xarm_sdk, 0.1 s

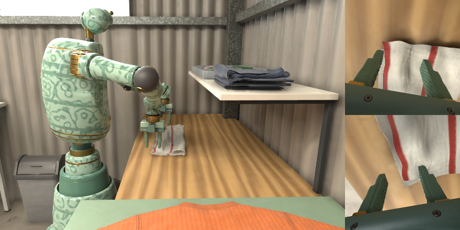R 357 -191 799, -1 1 -100, 96 -29 -1, 50. L 480 241 797, -1 0 -100, 95 -32 -1, 59. Base. Camera 225 -1365 1229, 18 96 -23, 98 -19 0
right.set_servo_cartesian([357.4, -190.6, 798.9, -179.3, -0.2, 73.1])
right.set_gripper_position(385)
left.set_servo_cartesian([479.8, 240.7, 796.6, -179.4, 0.4, 71.5])
left.set_gripper_position(456)
base.move(0.0, 0.0, 0.0)

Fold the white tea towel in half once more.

right.set_servo_cartesian([355.8, -196.9, 811.8, -179.8, -0.2, 74.4])
left.set_servo_cartesian([485.0, 241.2, 805.6, -180.1, 0.3, 63.0])
left.set_gripper_position(444)
base.move(0.0, -0.1, 0.0)
